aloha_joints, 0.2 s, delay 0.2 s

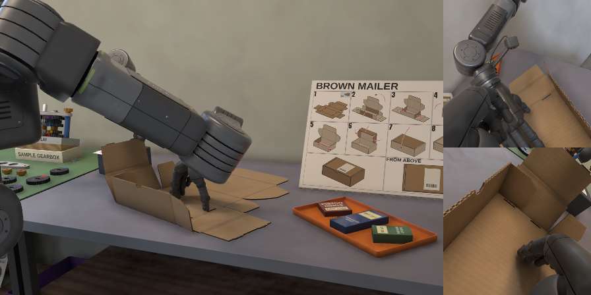R joints 52 25 -64 76 84 -61 -53, 478 -39 17, 1 3 -100, 4 100 3, 96, tips 17 -10 122, 21 106 124, 4 103 126, -13 107 122, -28 104 102. L joints 73 39 -80 93 107 -57 -48, 452 59 151, 0 -12 -99, 2 99 -12, 29, tips 16 -17 107, 16 -77 107, 6 -43 74, -10 -40 66, -22 -39 60. Torso joints 335. Base. Camera -356 -944 427, 71 67 -22, 68 -73 -4
[1.279, 0.680, -1.390, 1.623, 1.868, -0.997, -0.833, 0.30, 0.016, -0.017, 0.107, 0.016, -0.077, 0.107, 0.006, -0.043, 0.074, -0.010, -0.040, 0.066, -0.022, -0.039, 0.060, 0.904, 0.439, -1.113, 1.330, 1.473, -1.069, -0.919, 1.00, 0.017, -0.010, 0.122, 0.021, 0.106, 0.124, 0.004, 0.103, 0.126, -0.013, 0.107, 0.122, -0.028, 0.104, 0.102, 0.335, 0.000, 0.000, 0.000]

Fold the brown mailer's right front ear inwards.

[1.321, 0.722, -1.381, 1.642, 1.918, -1.033, -0.843, 0.30, 0.016, -0.016, 0.107, 0.016, -0.077, 0.107, 0.006, -0.043, 0.075, -0.010, -0.040, 0.066, -0.022, -0.039, 0.060, 0.928, 0.452, -1.113, 1.371, 1.466, -1.096, -0.867, 1.00, 0.016, -0.011, 0.124, 0.021, 0.106, 0.124, 0.004, 0.106, 0.126, -0.013, 0.107, 0.122, -0.028, 0.104, 0.102, 0.335, 0.000, 0.000, 0.000]
